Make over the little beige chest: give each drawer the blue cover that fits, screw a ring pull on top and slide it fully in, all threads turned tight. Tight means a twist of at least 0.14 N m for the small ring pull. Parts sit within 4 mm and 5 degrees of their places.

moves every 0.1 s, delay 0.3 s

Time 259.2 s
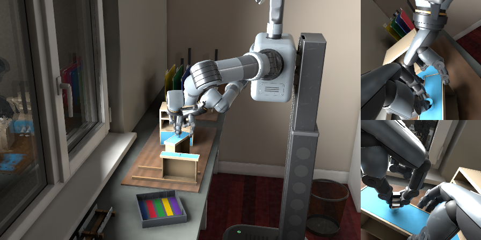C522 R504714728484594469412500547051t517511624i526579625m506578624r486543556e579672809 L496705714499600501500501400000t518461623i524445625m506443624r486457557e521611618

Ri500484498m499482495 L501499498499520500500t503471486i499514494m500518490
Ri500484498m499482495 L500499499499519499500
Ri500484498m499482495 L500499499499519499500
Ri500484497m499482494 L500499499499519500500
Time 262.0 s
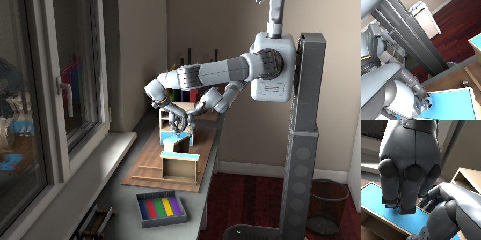C522 R503714728483594469412500547051t518511624i526579625m506578624r486543556e579672809 L497705714501600502400501498000t517460623i524446624m506444624r486457557e508621647

Ri500484498m499482495 L498499497499515502500
Ri500484498m499482495 L499499497499512502500e498495507
R500500500500500500500i500483498m499482495 L500500500500494500500
Rt499536492i500483498m499482495
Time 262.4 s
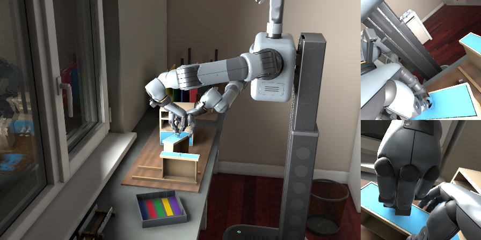C522 R503714728483594470412500547051t518511624i526579625m506578624r486543556e579672809 L496705714502600501401501516000t518460623i524446624m506444624r486457557e507622650

Ri500483497m499481494
Ri500483497m499481494
Rt502536492i500483497m499481494 Lt501473487m500519489
Ri500484497m499481494 L498499500499503502500
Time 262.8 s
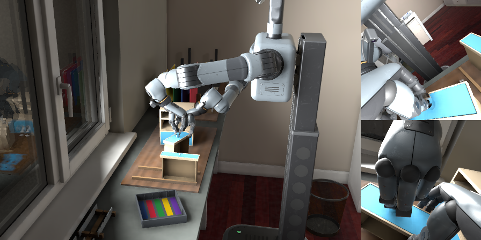C522 R503714728483594470412499548051t515511623i526579625m506579624r486543556e579673809 L497705714503600502401502511000t517460623i524447624m506444624r486457557e507621650

Ri500484497m499481494 L497499498499508504500
Ri500484497m499481494 L497499497499511504500
Ri500483497m499481494 L497499497499512503500
Ri500483498m499481495 L498499498499513502500
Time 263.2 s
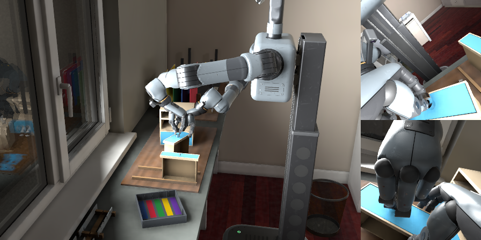C522 R503714728483594469412499548051t516511624i526579625m506579624r486543556e578673809 L497705714501600501401501516000t517460623i524446624m506444624r486457557e507621651

Ri500483498m499482495 L498499498499513502500
Ri500483498m499482495 L498499498499511502500
Ri500483497m499482494 L498499498499507501500
R500500500500500500500i500483497m499482494 L500500500500500500500
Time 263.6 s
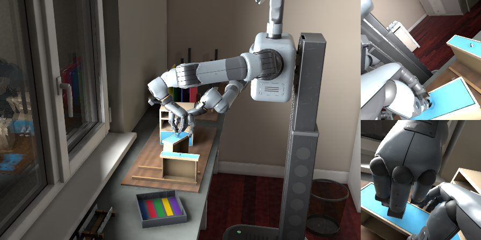C522 R503714728482594470412499548051t517511624i526579625m506578624r486543556e578673808 L496705714500600501406500534000t518460623i524446624m506444624r486457557e507621654

Ri500483497m499482495 Lt498473487m500518489
Ri500484498m499482495
Ri500484498m499482495
Ri500484498m499482495
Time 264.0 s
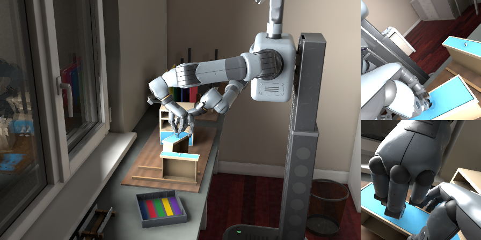C522 R503714728482594470413499549051t517511624i526579625m506578624r486543556e578673808 L496705714501600501407501537000t518460623i524446624m506445624r486457557e507622654

Rt501533493i500485497m499483495 Lt498475489i499512495m500516491
Rt500515498i500493499m499492498 Lt499488496i500506498m500508496
Rt500499500i500501500m500500501 Lt500501500i500499500m500501500
Rm500501500 Lm500499500
Rt499499500i500502500m500502500 Lt499501500i500499500m500498500
Rt499499500i500502500m500502499 Lt499500499i500498499m500498499
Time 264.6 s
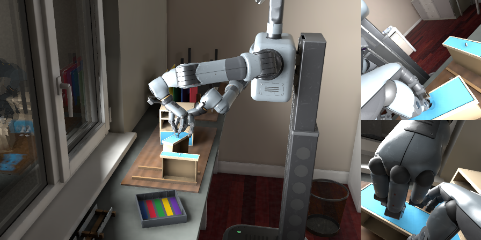C522 R503714728482594470413499549053t517510624i527580625m506579624r486543556e578673808 L496705714501600501407500537001t519462624i524445624m506444624r486457557e507622654

Rt500497500i500504500m500504500 Lt499502499i500496499m500497499
Rt500492499i501508500m500509500r500498504 Lt498510499i501489500m500491500r500502504
Rt500493500r500497506 Lt498512500i501488501r500501505
Rt500497500r500498507 Lt498510500i501492501m500494501r500501505
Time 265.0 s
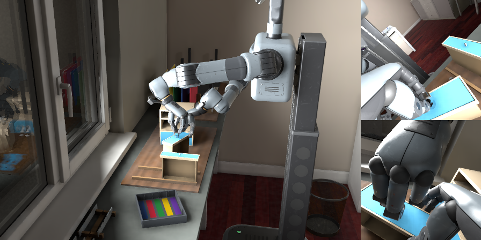C522 R503714728482594470412499548059t517507624i527583625m506582624r486543556e578673808 L496705714500600501407500537006t519464623i525442624m506441623r486457557e507621654

Rt500501500r500500506 Li500498500r500501505
Rr500500504 Lt499501500i500501500r500501505
Lt500498500r500501504
Rr500500501 Li500501500
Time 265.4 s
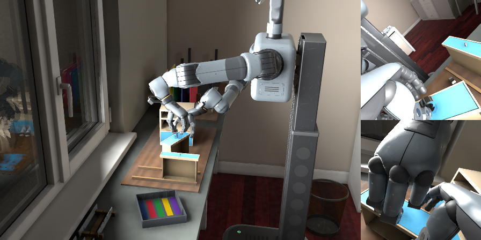C522 R503714728482594470412499548072t517501623i527589625m506589624r487540563e578673808 L496705714500600501407500538027t517475623i525431625m506433624r487458562e507621654

Rr500500501
hold
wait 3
L500501500
hold
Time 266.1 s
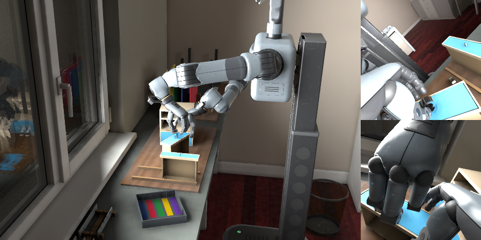C522 R503714728482594470412499548070t517503623i527589625m506590624r487540567e578673808 L496705714500600501407500538025t517474623i525433625m506433624r487460567e507621654

hold
R502490503 L501489500t500502500i500498500m500497500
R503480506 L501479500500499500500t500507500i501492500m500492500
R503475508501500500500 L500479500500496500500t500513500i501487500m500487500
R504473511502500500500e497492509 L499485500500492500500t500516500i502484500m500484500
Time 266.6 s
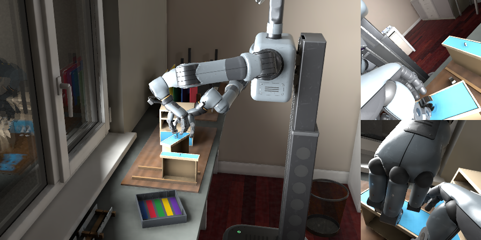C522 R503712728482594470412499548070t517503623i527589625m506590624r487540567e579673809 L496704714500600501407500538026t517475623i525432625m506432624r487460567e507621654

R506469519506501501500e497490512 L497492499500484500500t500517500i501484500m500484500e501493490
R509465527509502501500e499488514 L495496499500477500500e502495486
R511466533512503502500e501486516 L494497498500472500500e504498482
R513470538514503502500e503484518 L494497499500469500500e505498480
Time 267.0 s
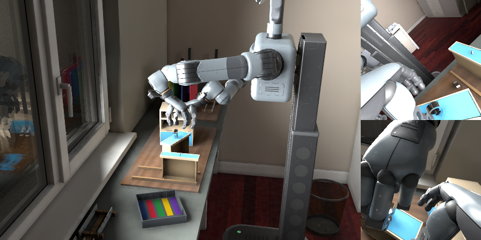C522 R505700734481595474413496548070t517503623i527589625m506590624r487540567e578669813 L496697714500600501403499525060t517491623i527415625m506415624r487460567e507617650

R513473542515503502500e506482520 L495497499500468500500e506497479
R512477543514503502500e514485518 L495497500501469500500e507497478
R510480541513503502500e537516497 L495498501501469500500e507496478
R508483539512503501500e558546469 L497498502501470500500e508495479
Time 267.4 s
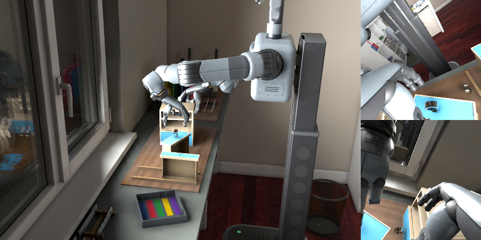C522 R510688748478597490415486550070t517503623i527589625m506590624r487540567e579664819 L493696714499600500401499486071t517497623i528410625m506410624r487460567e508616644

R508486534509503500500e560550452 L499497501500470500500
R507489526506502501500e550538447 L499497501500469500500
R503494515504502501500e529522463 L499499501501469500500
R500499506e509508484 L499500502501469500500
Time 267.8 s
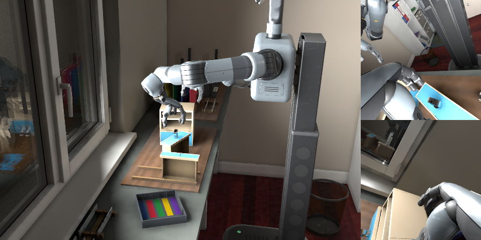C522 R514678767477597509417476550070t517503623i527590625m506590624r487540567e601675812 L491695714499600499422499437071t517497623i528410625m506410624r487460567e512613632

R499501502 L499500503500469500500
L501501503500468499500
L502502502500469500500
L502502501500470500500e506480495
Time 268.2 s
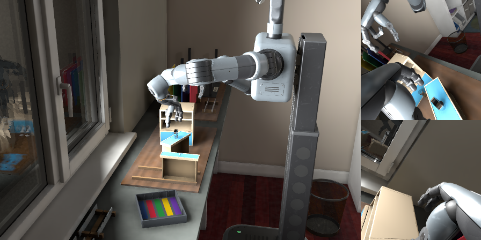C522 R515677771476596512418473550070t517503623i527590625m506590624r487540567e608681802 L491695715499600499454499411071t517497623i528410625m506410624r487460567e515610626

L503502501501471500500
L503503502501473500500e508508488
L504505502501474499500e511532481
L503507500500471500500
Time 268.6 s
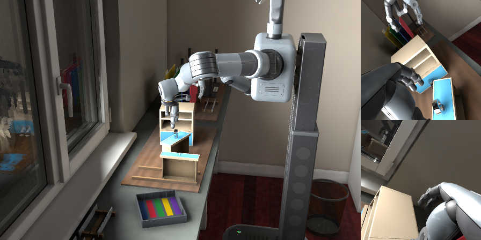C522 R515677771476596513418473550070t517503623i527590625m506590624r487540567e608681802 L491696716500600499505499400072t517497623i528410625m506410624r487460567e519602621

L502508499500469500500
L502509499501468501500
L502511499501469501500
L502512498501472500500
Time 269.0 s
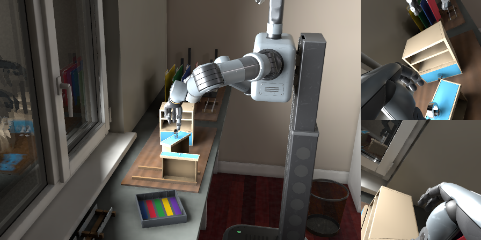C522 R515677771476596513418473550070t517503623i527590625m506590624r487540567e608681802 L493698716501600498540498409072t517497623i528410625m506410624r487460567e523612615

L500512497500477500500
L500512497500484501500
L500510497500491501500e500508503
L500505498500497500500e500502501
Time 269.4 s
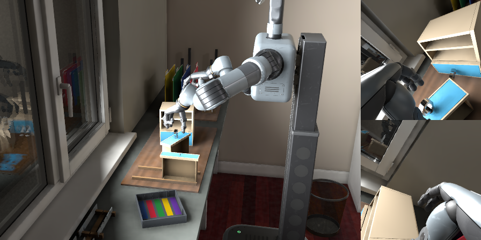C522 R515677771476596512418473550070t517503623i527590625m506590624r487540567e608681802 L494703715501600500576499435072t517497623i528410625m506410624r487460567e526627613

hold
hold
hold
L501506500
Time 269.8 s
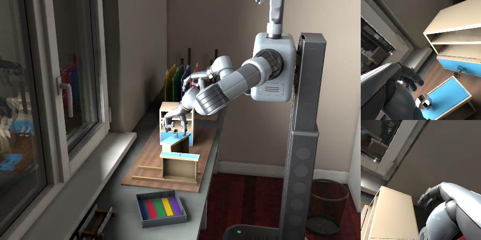C522 R515677771476596512418473550070t517503623i527590625m506590624r487540567e608681802 L494706714501600500583499444072t517497623i528410625m506410624r487460567e527632614

L501513500499500501500
L501514500
L500513500
L500512500
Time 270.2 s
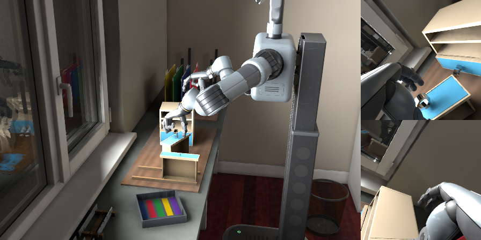C522 R515677771476596513418473550070t517503623i527590625m506590624r487540567e608681802 L494708714501600500583499444072t517497623i528410625m506410624r487460567e527632614

L500511500
hold
L500502499
L500500500
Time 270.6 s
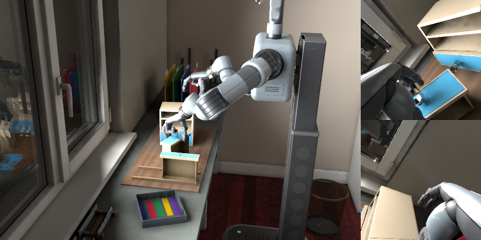C522 R515677771476596513418473550070t517503623i527590625m506590624r487540567e608681802 L494714714500600499583499444072t517497623i528410625m506410624r487460567e527636615

hold
Lt500495500i500503500m500503500
Lt500493500i500505500m500505500
Lt500493500i500505500m500505500
Lt500494500i500505500m500505500
Lt500495500i500505500m500505500
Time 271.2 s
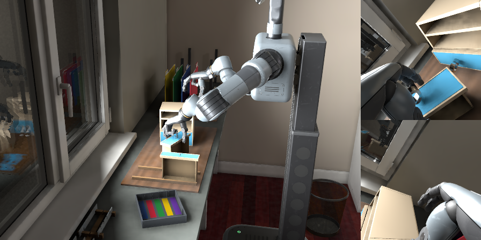C522 R515677771476596513418473550070t517503623i527590625m506590624r487540567e608681802 L494715714500600499583499444068t517495623i527411625m506411624r487460567e527637615

Lt500495500i500505500m500505500
Lt500501500i500501500m500500501
Lt501486499i500506500m500506499r500500499
Lt502471495i499513499m500513497r500500497
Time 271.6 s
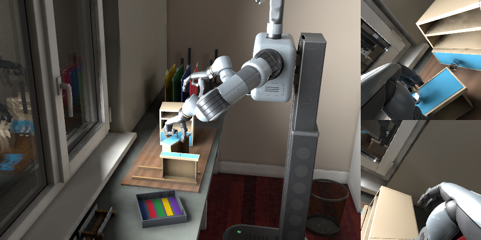C522 R515677771476596513418473550070t517503623i527590625m506590624r487540567e608681802 L494715714500600499583500444055t517489623i527417625m506417624r487460567e527637615

Lt503460490i498520497m500519495
Lt503462490r500500497
Lt504461488i498522496m500521494r500500497
Lr500500497
Lr500500497
hold
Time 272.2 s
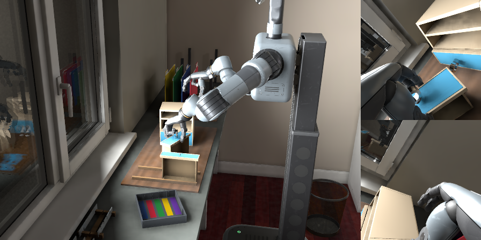C522 R515677771476596513418473550070t517503623i527590625m506590624r487540567e608681802 L494715714500600499583499444051t516485623i527418625m506418624r487460563e527637615

L500498500t505461489r500499497
L500491500
L500483500e497487498
L500482500499497498500r500499498
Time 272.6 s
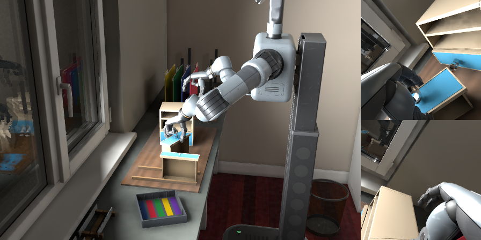C522 R515677771476596513418473550070t517503623i527590625m506590624r487540567e608681802 L494715714500600499583499444051t516485623i527418625m506418624r487460560e527637615

L500484501497492495500
L499486502495486491500
L498487502495480488500
L498489501495477485500
